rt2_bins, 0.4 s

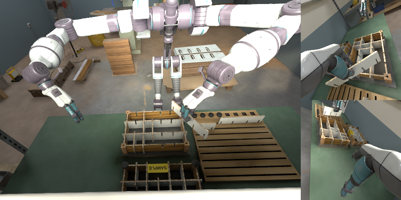R 624 -576 186, 0 -1 -100, 66 75 0, 119, tips 21 -14 152, 30 130 154, 6 130 155. L 677 38 186, 3 -3 -100, -55 84 -4, 1, tips 22 -48 153, 30 -70 154, 6 -69 155. Base. Camera 1139 -123 772, -70 -4 -71, 1 100 -6

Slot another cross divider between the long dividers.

0 128 128 128 128 128 128 0 128 128 128 128 128 128 128 128 128 123 68 127 128 128 44 255 128 128 128 128 128 128 128 128 128 128 128 128
